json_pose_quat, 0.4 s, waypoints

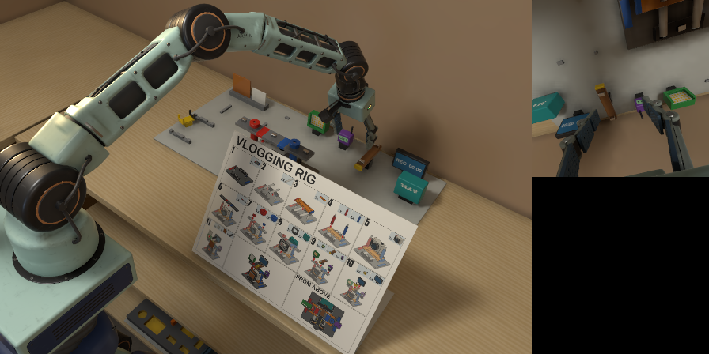R 767 -176 123, 38 -1 -92, 0 100 -1, 84. Base. Camera -198 -573 912, 60 41 -69, 61 -79 5
{"arm": {"position": [0.767, -0.176, 0.123], "rotation": [0.194, -0.002, 0.981, -0.003], "gripper": 0.084}, "base": [0.000, 0.000, 0.000]}

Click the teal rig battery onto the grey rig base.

{"arm": {"rotation": [0.195, -0.002, 0.981, -0.003]}, "base": [0.000, -0.065, -0.002]}
